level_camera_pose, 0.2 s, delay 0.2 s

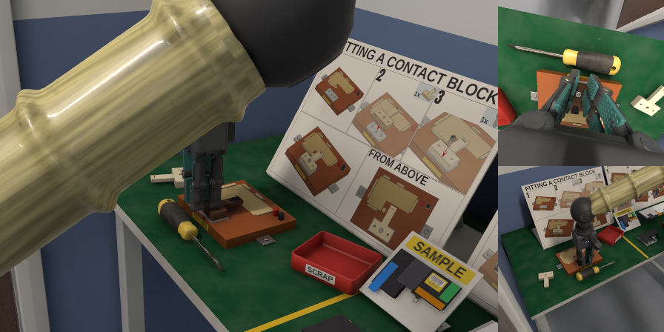R -58 472 906, 0 100 0, -42 0 91, 18. Base. Camera 529, 2 42 91, 100 -4 0
R485618476500600500458500591018 B500500500

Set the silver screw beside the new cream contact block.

R486618480501600500546500589018
